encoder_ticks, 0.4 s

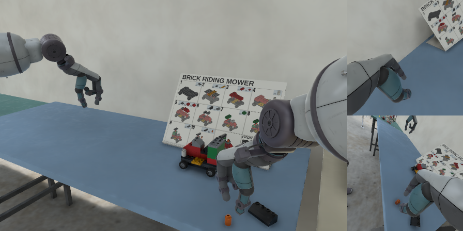R joints 26 81 -55 127 62 -26 -12, 382 -290 70, 0 0 -100, 54 84 0, 15, tips 21 33 153, 23 83 155, 9 54 93. L joints 10 59 -6 120 42 -63 26, 559 403 162, -1 1 -100, -100 10 1, 20, tips 21 -30 153, 23 -86 155, 9 -54 93. Torso joints 534. Base. Camera -119 -468 447, 79 53 -31, 56 -83 -1
2347,2972,1418,3492,2750,1749,1913,15,21,33,153,23,83,155,9,54,93,2157,2721,1980,3418,2529,1331,2345,20,21,-30,153,23,-86,155,9,-54,93,534,0,0,2048

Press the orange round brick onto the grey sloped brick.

2335,2938,1411,3465,2721,1753,1915,15,21,33,154,23,83,155,8,55,93,2157,2721,1980,3418,2529,1331,2345,20,21,-30,153,23,-86,155,8,-54,93,534,0,0,2048
